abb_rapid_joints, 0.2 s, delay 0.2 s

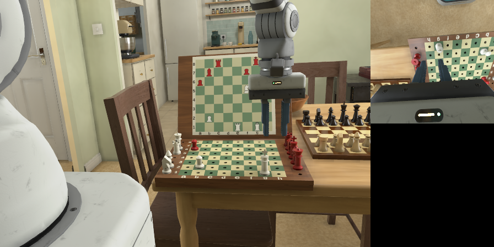R joints 32 43 101 0 37 -32, 525 -292 871, 0 0 -100, 0 100 0, 27. Torso joints 528. Base. Camera -126 -217 1075, 95 18 -27, 17 -98 -7
MoveAbsJ [32.0,42.6,100.7,-0.3,37.0,-31.8], vmax, fine, tool0;
g_MoveTo 26.6;
Set_torso [528.3];
Set_base [0.0,0.0,0.0];

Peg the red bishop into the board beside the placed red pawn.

MoveAbsJ [34.0,50.1,87.4,-0.3,42.9,-33.7], vmax, fine, tool0;
